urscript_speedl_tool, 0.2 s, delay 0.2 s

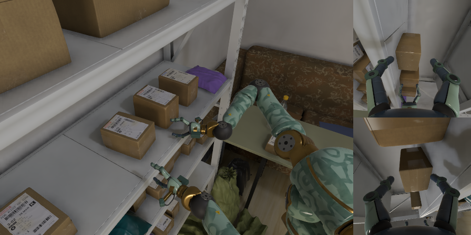R -10 582 626, -98 9 18, 8 100 -4, 55, tips 0 -33 96, 0 33 97. L -64 580 429, -77 5 64, -5 -100 2, 55, tips 0 33 96, 0 -33 97. Camera 640, 0 65 76, 100 0 0

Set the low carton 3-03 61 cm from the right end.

speedl(in_tool([-0.001, -0.001, -0.002, 0.00, 0.00, 0.00]), a=5) # right
rq_move(86) # right
set_thumb([0.000, 0.000, 0.000]) # right
set_index([0.000, 0.000, 0.000]) # right
speedl(in_tool([0.000, 0.001, -0.002, 0.00, 0.00, 0.00]), a=5) # left
rq_move(85) # left
set_thumb([0.000, 0.000, 0.000]) # left
set_index([0.000, 0.000, 0.000]) # left
